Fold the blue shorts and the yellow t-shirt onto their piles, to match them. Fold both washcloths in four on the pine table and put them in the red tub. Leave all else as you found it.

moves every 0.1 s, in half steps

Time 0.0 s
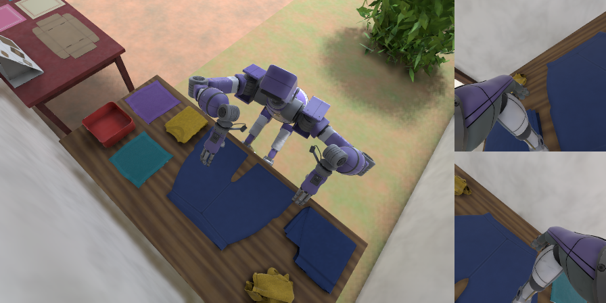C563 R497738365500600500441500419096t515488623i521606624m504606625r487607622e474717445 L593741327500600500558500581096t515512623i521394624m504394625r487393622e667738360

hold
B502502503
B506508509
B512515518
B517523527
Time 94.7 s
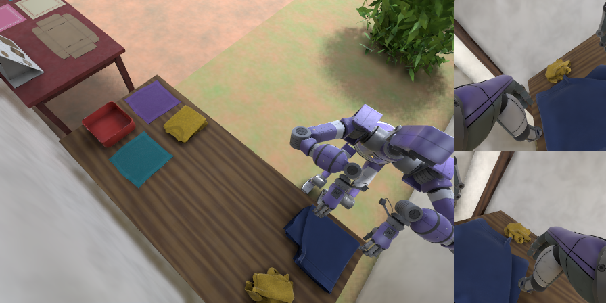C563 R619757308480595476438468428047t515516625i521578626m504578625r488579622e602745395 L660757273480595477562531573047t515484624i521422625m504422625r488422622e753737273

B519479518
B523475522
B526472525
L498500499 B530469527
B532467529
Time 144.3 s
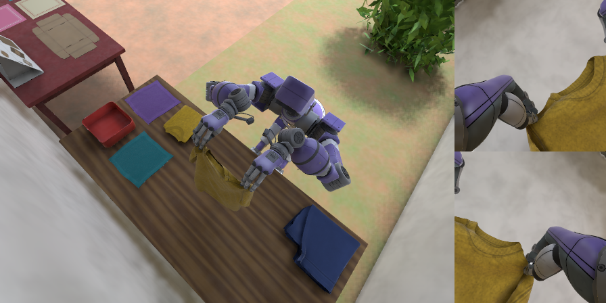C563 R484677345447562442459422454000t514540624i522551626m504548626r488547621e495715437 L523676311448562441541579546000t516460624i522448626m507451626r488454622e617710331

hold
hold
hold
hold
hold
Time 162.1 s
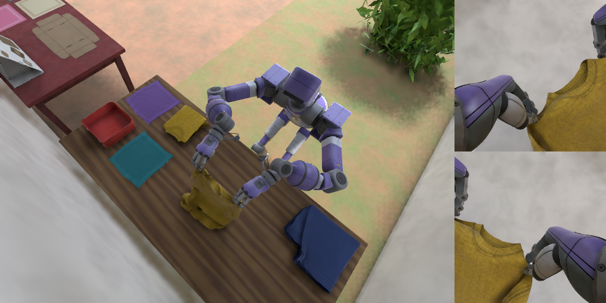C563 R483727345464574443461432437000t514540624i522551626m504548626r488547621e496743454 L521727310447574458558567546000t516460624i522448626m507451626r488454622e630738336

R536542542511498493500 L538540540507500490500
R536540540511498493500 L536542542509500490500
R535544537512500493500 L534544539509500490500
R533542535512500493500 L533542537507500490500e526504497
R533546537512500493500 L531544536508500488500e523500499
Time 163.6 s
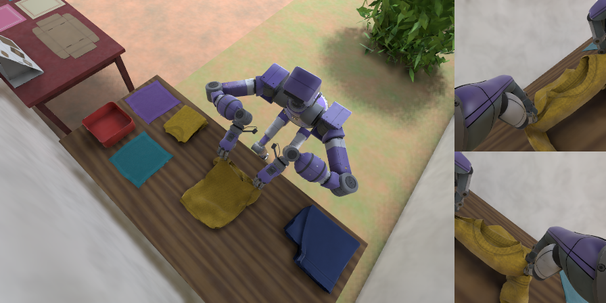C563 R510765376481594471447465423000t514540624i522551626m504548626r488547621e493753469 L549765341474594477571535562000t516460624i522448626m507451626r488454622e646746335

R530548532515502492500 L530548534510498486500e504512501
R530548534515502492500 L530548534510496486500e504514499
R530548532513502491500 L528548533510496488500
R528550531513504491500 L526550531510496488500
R528550531514506489500 L528550533512494487500
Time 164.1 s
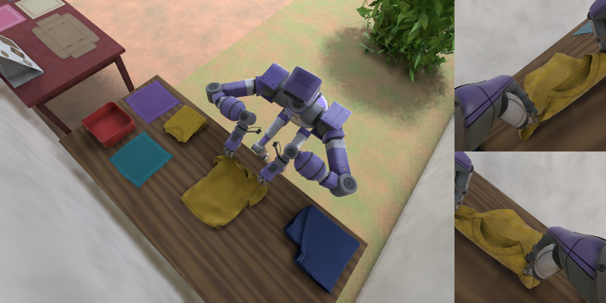C563 R519779385488598483443479421000t514540624i522551626m504548626r488547621e494757471 L557779351485598486572521567000t516460624i522448626m507451626r488454622e646750336

R528550531514508489500 L528550531512492487500
R525548528514508489500 L525548528512492489500
R521540521511506493500e504512495 L518540522509494490500
R514528515508504494500e501504496 L512526516506496493500
R508514509 L508514509504498495500
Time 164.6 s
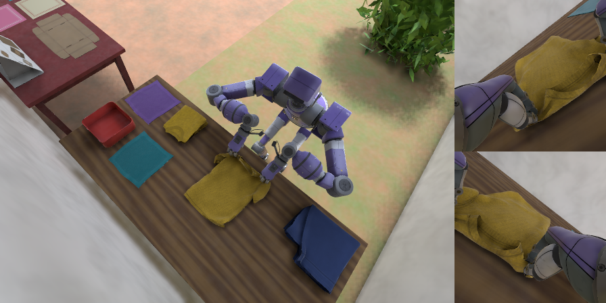C563 R525790392495600494437492423000t514540624i522551626m504548626r488547621e494761470 L563790358494600494569508572000t516460624i522448626m507451626r488454622e645755336

hold
hold
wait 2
Rt505533483i497480490m501490494 Lt503468484r500499500
Rt503521490i498489495m501498497r499506501 Lt502479490i498510495m498504496r499493501
Rt502498498i499509500m500515501r499518502 Lt500502498i499493499m498489500r499482501
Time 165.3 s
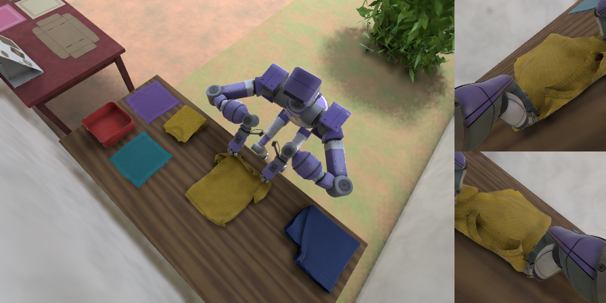C563 R525791393496600494437493423000t514541624i521552626m502549625r487548622e494761470 L564791359496600495569507573000t516460624i522448626m506451626r487452622e645755336

Rt501481501i500519500m501520500r500523500 Lt499517500i499482500m498479499r500476500
Rt501477501i499519500m501521500r500516500 Lt500522501i500483500r500480500
Rt500480501i499517499r501508499 Li500484500m499486499r501490499
Rt500492500i500507499r501506499 Lt500508500i500493500m500493500r501496499
Rt500499500i500502500
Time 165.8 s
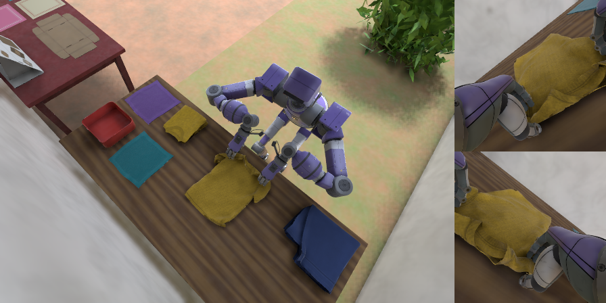C563 R525791393496600494437493423039t515519624i521574625m504572625r487570622e494761470 L564791358496600495569507572037t515480624i521427625m504428625r488428622e645755336

hold
Rr500501500
hold
hold
R500498500
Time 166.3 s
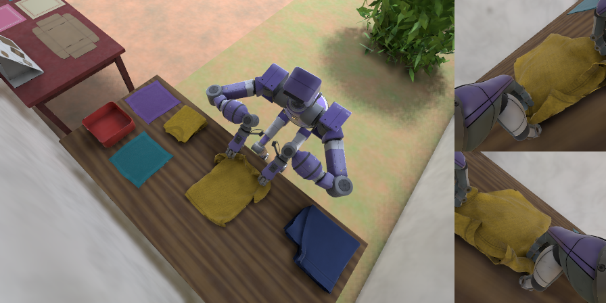C563 R525791393496600494437493423038t515520624i521573626m504573625r488574621e494761470 L564791358496600495569507573038t515480624i521427625m504427625r488427621e645755336

L500500500499500502500
L500498500
R500498500
L500498500500502500500
R498494499502496501500 L500494500500506500500e509488498
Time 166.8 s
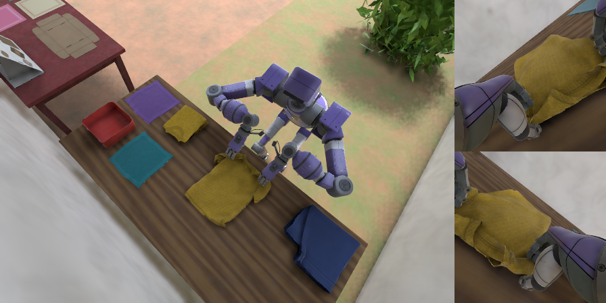C563 R525790393496600495437493423038t515520624i521573626m504573625r488574621e494761470 L564790359495600495569507572038t515480624i521427625m504427625r488427621e645755336

R498488499502492501500 L501488498500510500500
R496476501500486500500 L503476497501514498500
R493466504500482500500 L504466493502518499500
R490460505502480499500 L505460491502520499500
R488458505502480499500 L507460490502520501500
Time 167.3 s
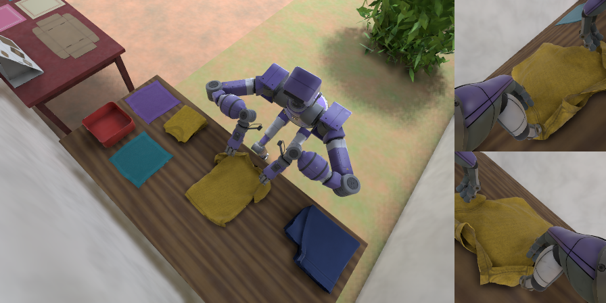C563 R524782393497600496449495414038t515520624i521573626m504573625r488574621e493757474 L565782357495600497580506560038t515480624i521427625m504427625r488427621e651750336

R488466505501478498500 L506466487500522500500
R486476504501474498500 L506476487501526498500
R484482504502470501500 L504482487501530498500
R482486503502468501500 L505486485501532498500
R482488505502468499500 L505488485501532498500
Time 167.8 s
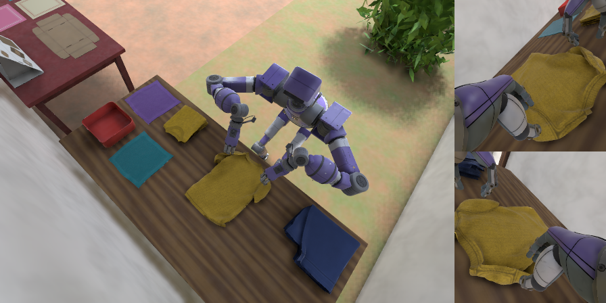C563 R520776395498600497474496404038t515520624i521573626m504573625r488574621e493753482 L566777353496600498593504537038t515480624i521427625m504427625r488427621e659747337

R480488504502468499500 L503488482501532498500
R478488504502468501500 L504488480501532498500
R476490503500468500500 L504490480501532498500
R474490503501468498500 L502490478500532500500e512492503
R472492504502468499500 L501490475500532500500
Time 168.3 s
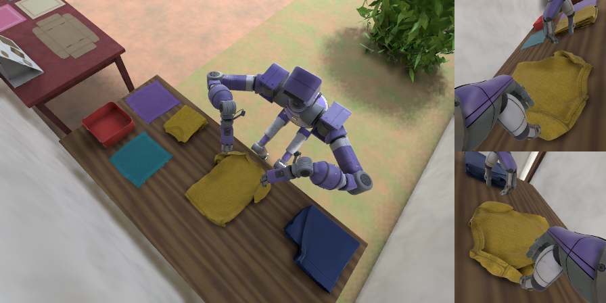C563 R513773396500600498504498400038t515520624i521573626m504573625r488574621e493752488 L567773348497600499600503507038t515480624i521427625m504427625r488427621e664746338

R470492504502466501500 L501492475501534498500
R468494503502466501500 L501494475499534498500
R466494502502468501500 L502494473499532498500
R465494504502468501500e498494493 L502496471501532498500
R465496504502468501500 L502498471501532498500
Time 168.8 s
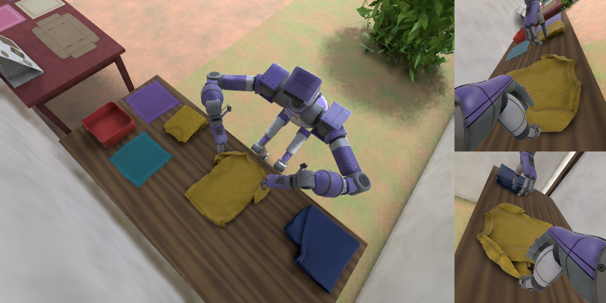C563 R504772397500600499535499406038t515520624i521573626m504573625r488574621e493751487 L567772341498600500597502476038t515480624i521427625m504427625r488427621e661747338

R465498504502468501500 L500498471499532498500
R470498504502474501500 L499498475499526498500
R479500502500484500500 L501500484500516500500
R489500501500492500500 L502500492500508500500
hold
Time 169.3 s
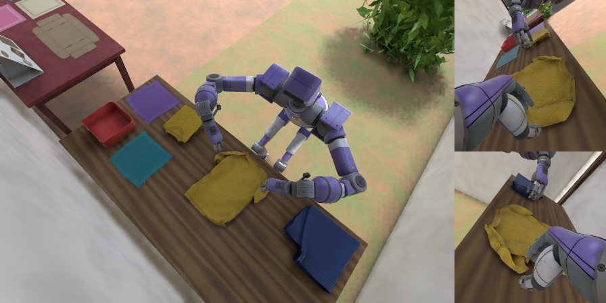C563 R498771397500600500550500414038t515520624i521573626m504573625r488574621e493752484 L568772336499600500592501460038t515480624i521427625m504427625r488427621e657748337

hold
L498500499500500500500
hold
R501500498t500503500i500496500m500497500r500498500 L500502500t500498500i500502500m500502500r500501500
R501508490500504500500t500505500i500494500m500495500r500496500 L496510505500506500500t500496500m500501500
R503518482500510500500m500495500r500496500 L493520508500514500500t500499500m500502500
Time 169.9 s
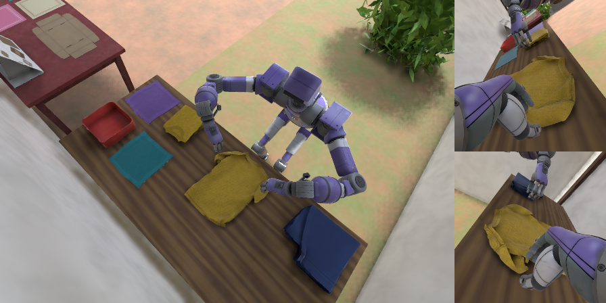C563 R499772396500600500549500413033t515522624i521570626m504571625r488572621e493752483 L567772336499600500591501458035t515478624i521428625m504428625r488427621e656748337

R505532476500514500500t499500500i500498500m500499500r500496500 L490532512501520498500t500496500i500503500
R506540473499518502500t500505499i500496499m500498499 L490540514501524498500t500500501i500501500
R505546476499518502500t500501500i500499500m500499500 L490546512500526500500i500499500e484514499
R502546486500516500500t500503500i500498500 L494546507498522499500i500499500
R500550494500514500500t501506499i500497499m500497500 L497548503498514499500t500501500i500499500
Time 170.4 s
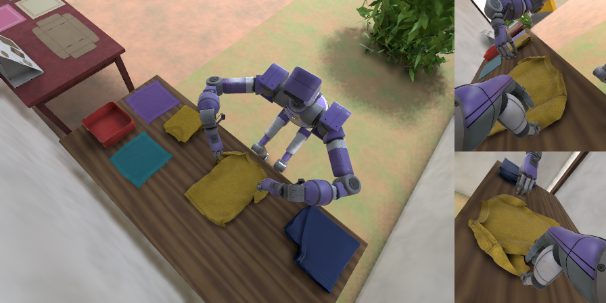C563 R500783391500600500536501407025t515526624i521566626m504567625r488568621e493756482 L565783339500600500580500440033t515477625i521429625m504429625r488428621e652752336

R501552496500512500500t500500501i500501500m499500500 L499552502500510500500
R501542498500510500500m500501500 L500540500
R500530500t499497501 L500526500500502500500
R499516502t500499500 L500514500
hold
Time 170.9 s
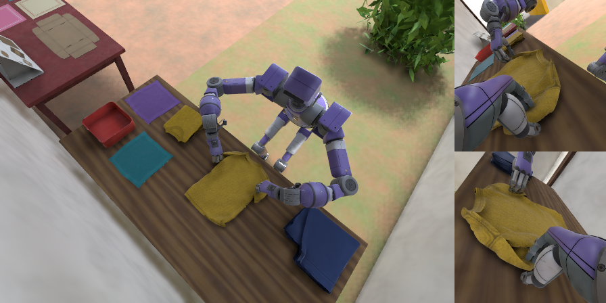C563 R500793390500600501529501404025t515527625i521567625m504568625r488568621e494760484 L565792339500600500577500436034t515478625i521429625m504429625r488428621e652756337

R500500500500502500500
L500500500
hold
hold
R500502500 L500502500
R500506500 L500506500
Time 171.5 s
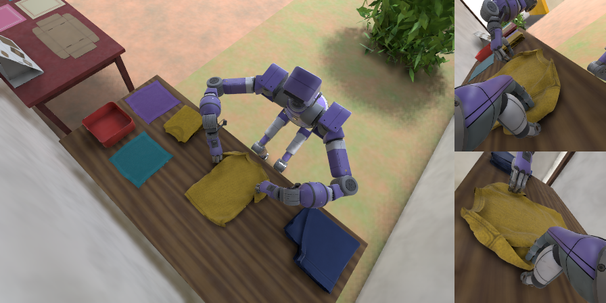C563 R500793390500600501528501404026t515527625i521567625m504568625r488568621e494760484 L565793339500600500577500436034t515478625i521429625m504429625r488428621e652756337

R500508500 L500508500
R500506500 L500506500
R500506500 L500506500
R500508500 L500508500
R500508500 L500508500
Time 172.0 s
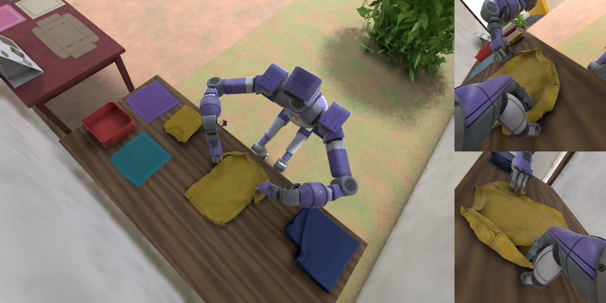C563 R500794390500600500528500404025t515527625i521567625m504568625r488568621e494760485 L565794339500600500577500436034t515478625i521429625m504430625r488428621e652757337

R499508502 Lm499499501
R498508501500500500500i500501500 Lm499498501
hold
R500508500
Rm500499500
hold
Lm500497502
Rt500503500i500499501m500497500r500498500 Lt500496500i500502500m500501501r500502500
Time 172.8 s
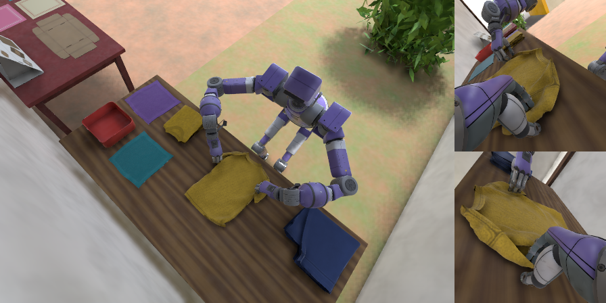C563 R500794390500600499528500404025t515527625i521567625m504567625r488568621e494760485 L565794339500600500577500436034t515478625i521429625m504429625r488428621e652757337

Rt500505500i500497500m500495500r500496500 Lt500494500i500504500m500504501r500505500
Rt500505500i500496500 L498508501i500504500m500505500
Rt500505500i500495500m500495500r500496500 Lt500495500i500505500m500505500r499505500
Rt500505500m500495500r500496500 L499506502t500495500i500504500m500505500r499505500
Rt500505500i500495500m500495500r500496500 Li500504500r500505500
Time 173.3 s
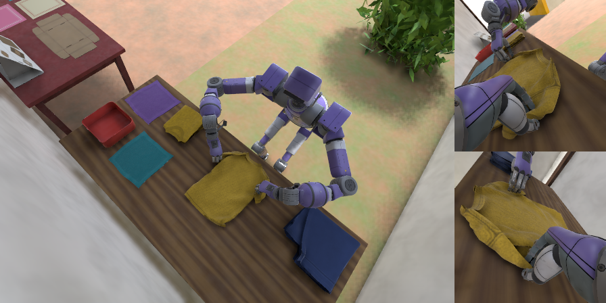C563 R500794390500600499528499404011t515534625i521562625m504559625r488562621e494760485 L564794340500600500577500436019t515470625i521435625m504436625r487435621e652757337

Rt500505500i500495500m500495500r500496500 L498508499t500495500i500505500m500504501r500505500
Rt500505500i500495500m500495500r500496500 L498508501t500495500m500504501r500505500
Rt500505500i500495500m500495500r500496500 Lt500495500i500504500m500504501r500505500
Rt500505500i500495500m500495500r500496500 L500506500t500495500i500505500m500504500r500505500
Rt499507500i500494500m500494500r500496500 L500508500t500495500m500505500r500505500
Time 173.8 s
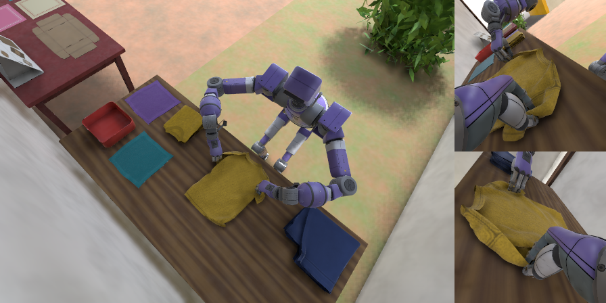C563 R500794390500600499528499404001t516539625i521556626m504553626r488556621e494760485 L564794340500600500577500436006t516463625i521441625m504443625r487443622e651757337

R499510502t499507499i500494499m500494499r500496500 L499508502t499495499i500505500m500505500r500505500
R499510502i500497499m500496499r500495500 Lt499494500i500505500r500505500
Rt501518494i499490497m500494497r500493500 L500508500t500493500i500505500m500504501r500505500
R499508502t503530487i498483493m501490495 Li500506500m500504501r500505500
Rt504539480i498477489m501488493 L501508498t500496499i500507499m500505500r500505500
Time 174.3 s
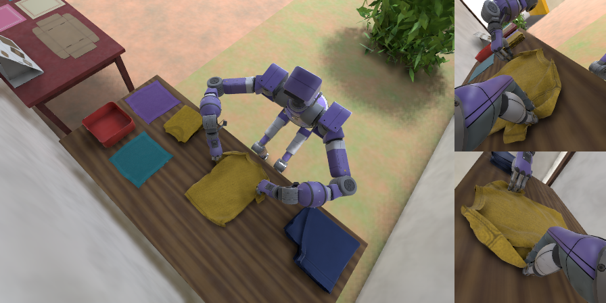C563 R500794390500600500528500404000t514539626i519554626m503552626r488548622e494760485 L563794341499600500577500436000t515461626i521446627m504447626r487451622e651757337

Lt500497498i500508498m500501499
R498508499 Lt501479493i499510496m501505497
Lt503465487i499516493m501508496
Lt505455480i498521490m501511495
Ri498478490
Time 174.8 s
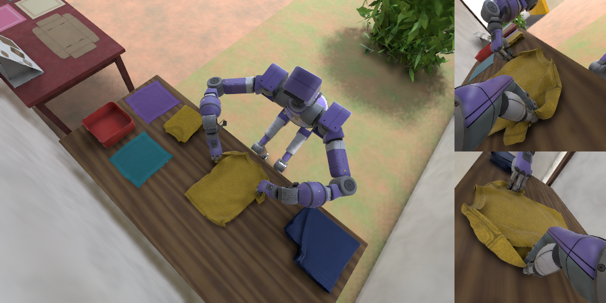C563 R500794390500600500528500404000t515540626i521554626m501551626r488547621e494760485 L563794341500600500577500436000t516459626i525447626m504449625r487453622e651757337

Li493521490
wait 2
Li496523489
hold
R500506500 L500506500
R499502502 L500502500
R499496502 L502498501
R499492502 L502494501
R499490502500502500500 L502490499
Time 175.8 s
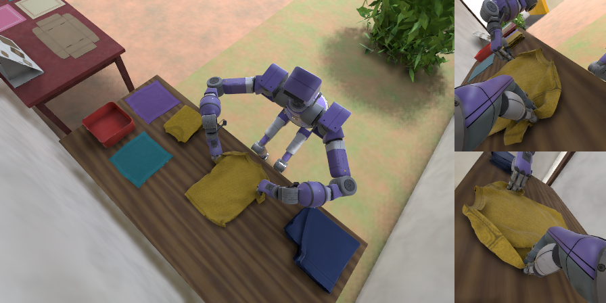C563 R500793391500600500528500404000t514541625i522553626m501551625r488547621e494760485 L563793341500600500577500436000t515458626i523446627m504448626r487453622e651757337

R499488502 L501488498
R499488504 L500488500
R499490504 L500490500
R499490504500502500500 L502490501
R499488502 L502490499
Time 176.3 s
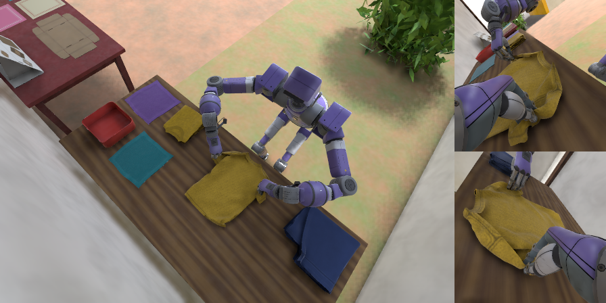C563 R499791392500600500527500404000t514541625i522553626m501551625r488547621e494759486 L564790341500600500577500436000t515458626i523446627m504448626r487453622e651756337

R499488504 L502490499
R498490506500502500500 L501492498
R498492506500504500500 L502492501
R498492506 L502492501
R498492506501504498500 L502490499
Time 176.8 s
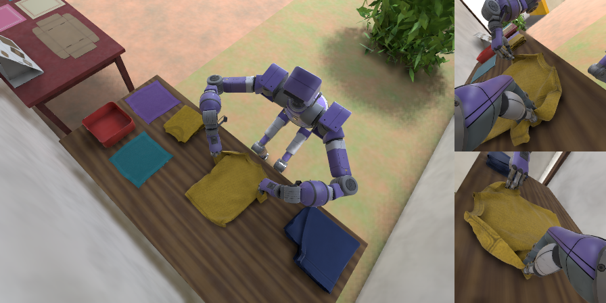C563 R499788393500600500525500403000t514541625i522553626m501551625r488547621e494758487 L564788341500600500577500436000t515458626i523446627m504448626r487453622e651755337

R496492507501506498500 L502492499
R496492507500506500500 L502492499501498498500
R498492508500506500500 L502492501
R497494510500506500500 L502494501500498500500
R495494509502506501500 L502494499
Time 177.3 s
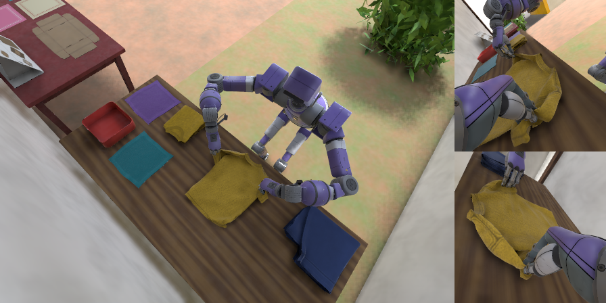C563 R498786395500600500519500402000t514541625i522553626m501551625r488547621e494757489 L565786340501600500578499437000t515458626i523446627m504448626r487453622e651754337

R495494509500506500500 L502494499500498500500
R497494510500506500500 L502494499
R497496510500506500500 L502496501500498500500
R495496509500506500500 L502496501
R495496509500506500500 L502496499500498500500
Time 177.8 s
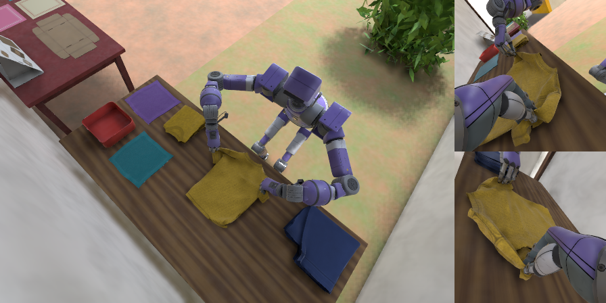C563 R497784398500600500513500401000t514541625i522553626m501551625r488547621e495755492 L566784340501600500579499439000t515458626i523446627m504448626r487453622e652754337

R497496510500506500500 L502496499
R497496510500506500500 L502496499500498500500
R495496511
R495498511500504500500 L502498501
R497498510500506500500 L504498499500498500500
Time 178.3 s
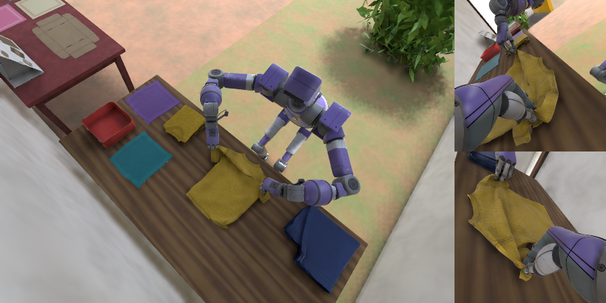C563 R496783400500600500508500400000t514541625i522553626m501551625r488547621e495754495 L566783340501600500580499440000t515458626i523446627m504448626r487453622e652753337

R497498510 L504498499
R495498511500504500500 L502498499
R495498511500506500500 L502498499500498500500
R495498511500506500500 L502498499
R497498512502504501500 L504498499
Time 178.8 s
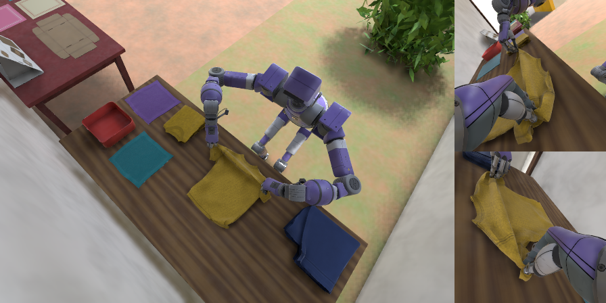C563 R495783403500600500503500400000t514542625i522553626m501551625r488547621e496754498 L567783340501600500581499441000t515458626i523446627m504448626r487453622e654753337

R497500512502504501500
R496500507500504500500 L502500499500498500500
hold
L500500500
hold
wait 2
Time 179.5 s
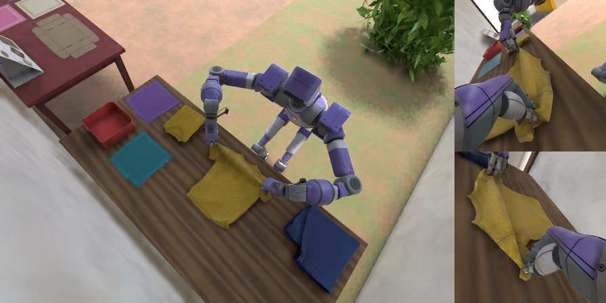C563 R494783405500600501501501400000t514542625i522553626m501551625r488547621e496753500 L567782340501600500581500442000t515458626i523446627m504448626r487453622e654753337

R498496499 L499498498
R492486491498502501500 L492486491499496504500
R486472483493502504500 L486470483498490508500
R477456472488504507500 L477456472494484513500
R470446466488506507500 L471446464493480517500
